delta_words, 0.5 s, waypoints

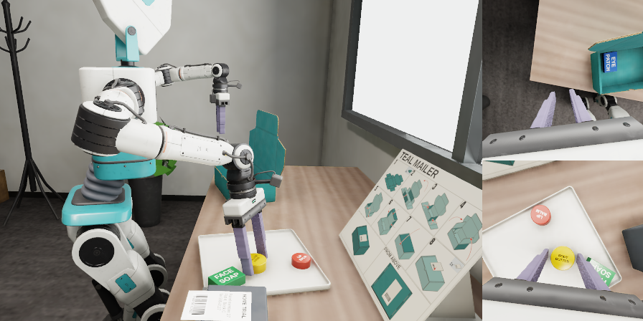R 39 448 743, 18 98 -10, -45 -1 -89, 72. L -88 267 1530, 1 100 0, 30 0 -95, 36. Base. Camera 1249, 0 26 97, 100 -1 0

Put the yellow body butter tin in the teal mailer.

R right 0 close 6 L right 0 B500500500
